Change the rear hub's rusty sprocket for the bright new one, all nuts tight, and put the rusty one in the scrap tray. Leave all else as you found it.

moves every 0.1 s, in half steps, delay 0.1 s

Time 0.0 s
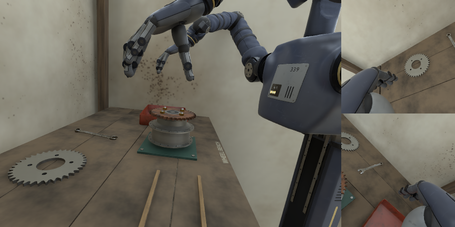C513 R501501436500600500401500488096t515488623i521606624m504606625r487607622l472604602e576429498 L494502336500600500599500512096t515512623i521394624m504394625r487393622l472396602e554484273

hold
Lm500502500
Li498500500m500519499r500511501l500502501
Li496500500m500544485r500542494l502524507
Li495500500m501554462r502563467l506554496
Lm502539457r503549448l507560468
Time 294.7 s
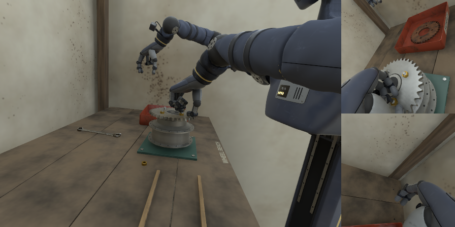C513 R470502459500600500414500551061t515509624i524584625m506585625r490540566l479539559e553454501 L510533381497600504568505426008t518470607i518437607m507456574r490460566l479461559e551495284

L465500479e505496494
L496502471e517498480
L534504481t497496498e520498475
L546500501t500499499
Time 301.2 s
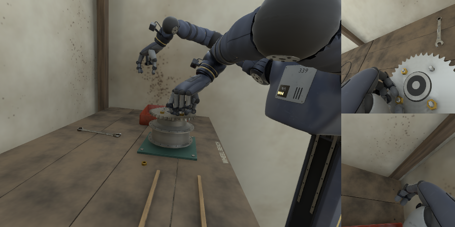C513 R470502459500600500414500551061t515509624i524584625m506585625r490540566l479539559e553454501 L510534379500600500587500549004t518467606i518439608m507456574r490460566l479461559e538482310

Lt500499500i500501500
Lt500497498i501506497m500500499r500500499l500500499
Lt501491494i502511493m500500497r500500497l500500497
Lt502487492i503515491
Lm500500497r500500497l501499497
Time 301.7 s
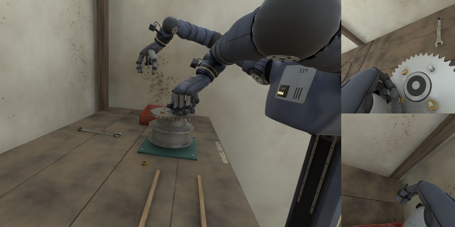C513 R470502459500600500414500551061t515509624i524584625m506585625r490540566l479539559e553454501 L510534378500600500587500548001t518465606i518442608m507456572r490460563l479461557e538482310

L500498500500520500500t502485492i504516491m500500497r500500497e507482485
L499500502500554500500m500500497l501499498
L499500502500576500500m500500497r500500497l500500498e526494434
L499500502501584498500i504516490m500500497l500500498
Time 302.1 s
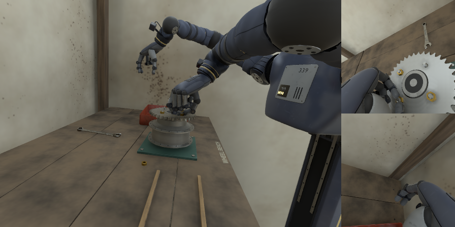C513 R470502459500600500414500551061t515509624i524584625m506585625r490540566l479539559e553454501 L510534378500600500600500508001t519465606i518442609m507456568r490460560l479460554e541480302

L499500502500584500500m500500497r500499497l500500498e536506428
L500502503500584500500
L501502506500566500500t499484491i504516489m500500497l500499498
L502502507500532500500
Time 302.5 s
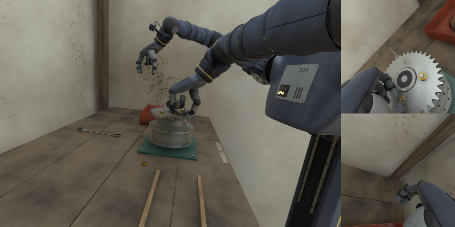C513 R470502459500600500414500551061t515509624i524584625m506585625r490540566l479539559e553454501 L509534378500600500592500460001t520465606i518442609m507456565r490459557l478459552e548482288

L504502508500510500500t499485491i504517488m500499498r500499499
hold
hold
L500500503r500499499
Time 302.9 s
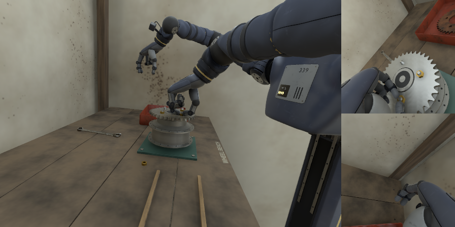C513 R470502459500600500414500551061t515509624i524584625m506585625r490540566l479539559e553454501 L509534378499600500590500456002t519465606i518442609m507455563r490458557l478459551e549482288

hold
hold
hold
L500500500500500500500
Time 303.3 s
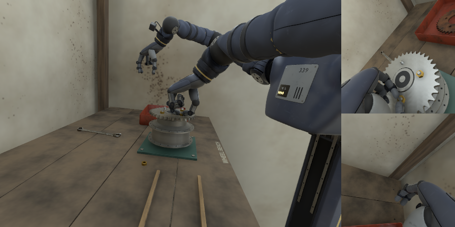C513 R470502459500600500414500551061t515509624i524584625m506585625r490540566l479539559e553454501 L509534378500600500590500455002t519465606i518442609m507455563r490458556l478459551e549482287

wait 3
L500500500500500500500
hold
hold
Lt499486492r499499500
Lt499488494i503514491
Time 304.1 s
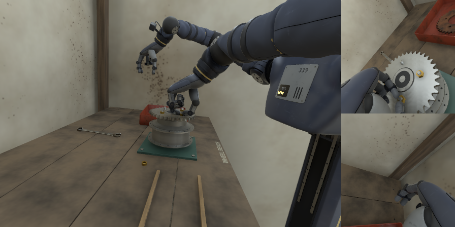C513 R470502459500600500414500551061t515509624i524584625m506585625r490540566l479539559e553454501 L509534378499600500589501455002t519465606i518442609m507455563r490458556l478459551e549482287

L503500503t499495498i501506497r500500499
L508500512501500498500t502502500i499497501r501501500
L510500513t502504501i499496501
Lt502505501i499495501
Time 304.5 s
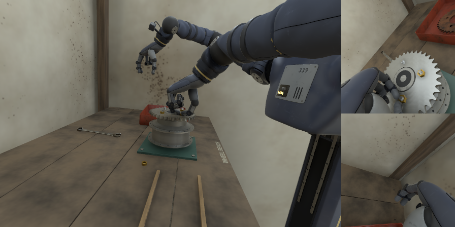C513 R470502459500600500414500551061t515509624i524584625m506585625r490540566l479539559e552454501 L509534378500600500590500456002t517465606i518442609m507455563r490458556l478459551e549482288

Lt501505501i499496500
Lt500505500i499492499m500501505r500502502l500501501
Lt499503500m500502507r499501506l501502505
Li500494499m500502507l500501504
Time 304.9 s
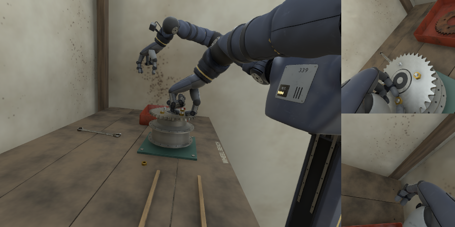C513 R470502459500600500414500551061t515509624i524584625m506585625r490540566l479539559e553454501 L510534379500600500590500455011t519471607i517434608m507456566r491459557l478459552e548482288

Li500497499m499500506r500500503l500501503
Li500500499r500500502l500500502
Li500503500m500499503r500500502
Lr500500502l501500502
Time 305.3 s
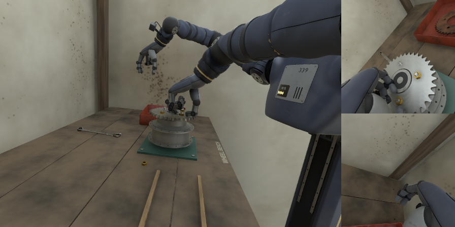C513 R470502459500600500414500551061t515509624i524584625m506585625r490540566l479539559e553454501 L510534379500600500590500455013t518472607i517431607m506457573r490460562l478460556e548483288

L500498500r500500502
L500494500r500500502l500500502
L497482497r500500502l500500502
L491472492500504500500
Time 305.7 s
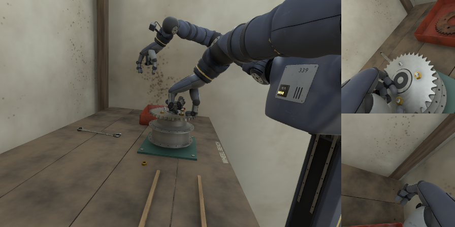C513 R470502459500600500414500551061t515509624i524584625m506585625r490540566l479539559e553454501 L510533379500600500590500455012t518472607i517433608m506456574r490460565l478461558e549482288

L478472479500512500500
L461476465500522500500
L446486453500532500500
L438498444500536500500
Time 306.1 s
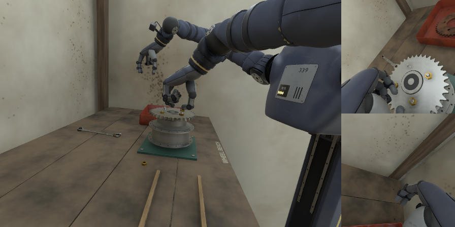C513 R470502459500600500414500551061t515509624i524584625m506585625r490540566l479539559e553454501 L503527373500600500583500445012t518472607i517433608m506456574r490460566l479461559e552481283

L440514443500532500500
L447530448500526500500
L462550455500518500500e507532488
Re500500500 L475568461e510532488
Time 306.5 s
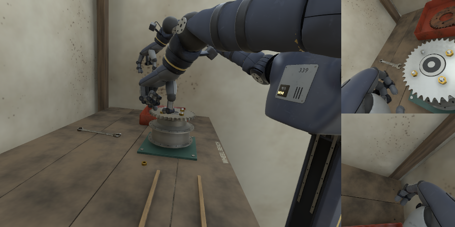C513 R470502459500600500414500551061t515509624i524584625m506585625r490540566l479539559e553453501 L490533360501600500568500427012t518472607i517433608m506456574r490460566l479461559e555488279

L482576465e510532488
Re501504498 L485574467
L488554477
L493538484
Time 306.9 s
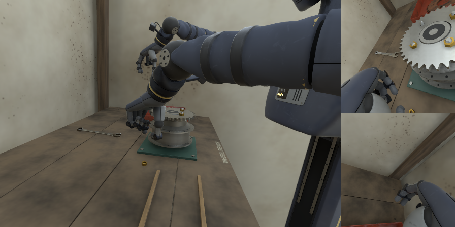C513 R470502459500600500414500551061t515509624i524584625m506585625r490540566l479539559e553454501 L487547354501600500568500427012t518472607i517433608m506456574r490460566l479461559e556493277

L499522492
hold
hold
L500498500
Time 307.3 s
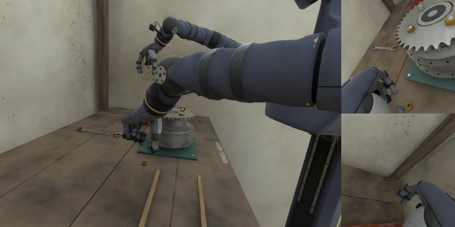C513 R470502459500600500414500551061t515509624i524584625m506585625r490540566l479539559e553454501 L486551352500600500568500427012t518472607i517433608m506456574r490460566l479461559e557495277

hold
hold
L499498502
hold
L499500502
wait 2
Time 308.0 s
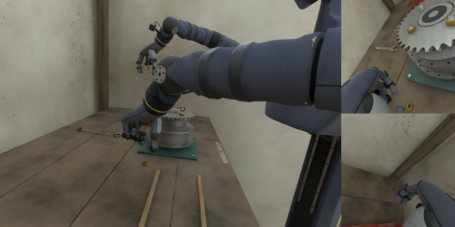C513 R470502459500600500414500551061t515509624i524584625m506585625r490540566l479539559e553454501 L486551353500600500568500427012t518472607i517433608m506456574r490460566l479461559e557495277

hold
L500510500500502500500
L501522498500504500500
L500536497500506500500
L500544497500506500500
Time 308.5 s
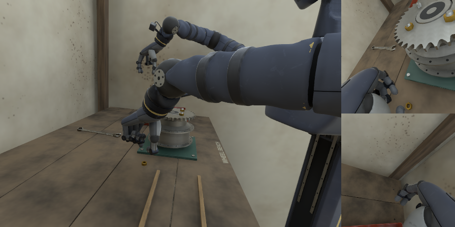C513 R470502459500600500414500551061t515509624i524584625m506585625r490540566l479539559e553454501 L486554353500600500566500425012t518472607i517433608m506456574r490460566l479461559e557497278

L500542500500504500500
L500534500
L500520500
L500512500
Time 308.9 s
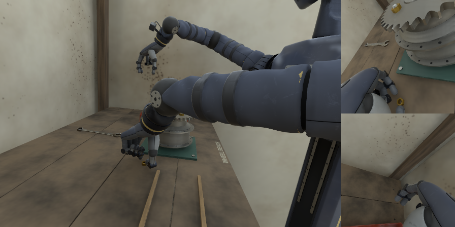C513 R470502459500600500414500551061t515509624i524584625m506585625r490540566l479539559e553454501 L486563352501600500564500424012t518472607i517433608m506456574r490460566l479461559e556501279

hold
hold
hold
Lt500495500i501504501
L501502498
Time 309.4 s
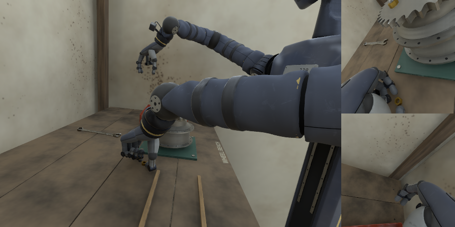C513 R470502459500600500414500551061t515509624i524584625m506585625r490540566l479539559e553454501 L486563352500600500564500424009t518470607i518436608m506456574r490460566l479461559e556501279

Li501505501
Li500505500
Li500505500
Lt500499500i500505500
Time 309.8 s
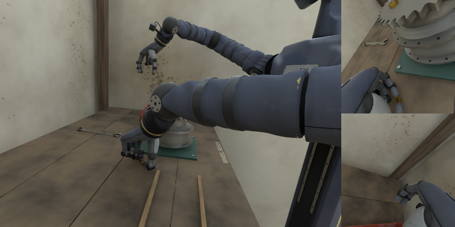C513 R470502459500600500414500551061t515509624i524584625m506585625r490540566l479539559e553454501 L486563352500600500564500424003t518467607i518441608m506456574r490460566l479461559e556501279

Lt500502500i500501500
Lt500499498i500502499m500500499r500500499l500500499
Lt501496497i501503498m500500497r500500497l501500497
hold
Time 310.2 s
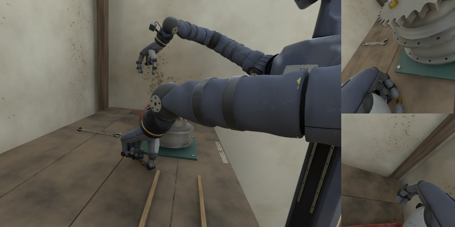C513 R470502459500600500414500551061t515509624i524584625m506585625r490540566l479539559e553454501 L486563352500600500564500424003t518467606i518442607m507456573r490460565l479461558e556501279

L500498500t500496499i500504499m500500497r500500497l501499497
L500494500m500500497r500500497
L500478500m500500497r500500497l500500498
L500456500t500495498i501505498m500500497r500500497l500500498
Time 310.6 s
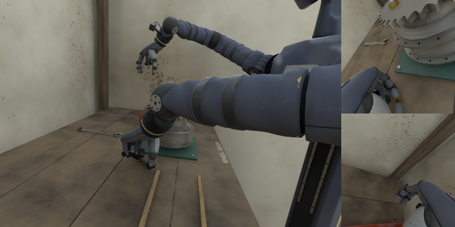C513 R470502459500600500414500551061t515509624i524584625m506585625r490540566l479539559e553454501 L486560352500600500565499424002t518466606i518442608m507456568r490460560l479460555e557501278

L500434503
L503416505m500500497r500499497l500499498
L509408515
L514408527500498500500m500500497l500499498e493450502
